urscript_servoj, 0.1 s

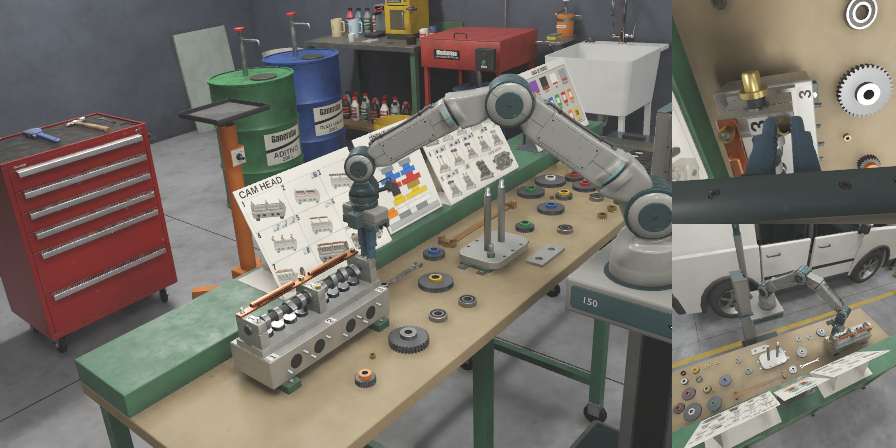R joints 58 45 2 73 -1 62 -54, 395 -522 185, 0 0 -100, 4 100 0, 12. Torso joints 570. Base. Camera 1463 513 906, -63 -67 -40, -70 71 -9
servoj([1.0166, 0.7872, 0.0277, 1.2826, -0.0193, 1.0750, -0.9467])
rq_move(227)
set_torso([0.570])
set_base([0.000, 0.000, 0.0000])

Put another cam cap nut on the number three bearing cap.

servoj([0.9423, 0.7934, -0.0946, 1.2741, 0.0706, 1.0832, -0.4958])
rq_move(255)
set_base([0.000, 0.000, -0.0001])
